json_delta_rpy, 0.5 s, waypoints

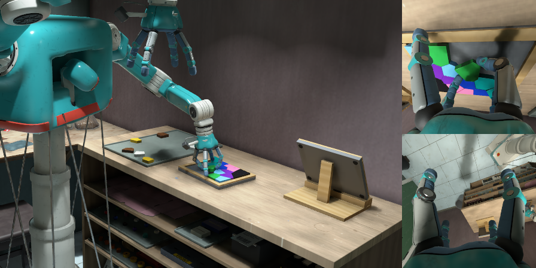R 523 -294 504, 0 0 -100, 0 100 0, 126, tips 0 -73 123, 72 0 123, 0 72 123, -72 0 123. L 408 386 36, 19 4 -98, -96 -21 -19, 39, tips 0 27 124, 84 0 118, 0 -26 124, -84 0 118. Base. Camera 985 -1274 676, -33 90 -28, 93 36 5

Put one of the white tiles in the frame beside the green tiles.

{"right": {"position": {"x": 0.1, "y": 0.0, "z": -0.1}}, "left": {"position": {"x": -24.5, "y": 4.7, "z": 26.4}, "rotation": {"roll": -1.8, "pitch": 1.1, "yaw": 9.2}, "grip": 0.40, "thumb": {"thumb_x": 0.0, "thumb_y": 5.6, "thumb_z": -0.1}, "index": {"index_x": 8.0, "index_y": 0.0, "index_z": -6.0}, "middle": {"middle_x": 0.0, "middle_y": -5.8, "middle_z": -0.1}, "ring": {"ring_x": -10.3, "ring_y": 0.0, "ring_z": -7.2}}, "base": {"forward": 0.0, "left": 0.1, "turn_left": 0.0}}
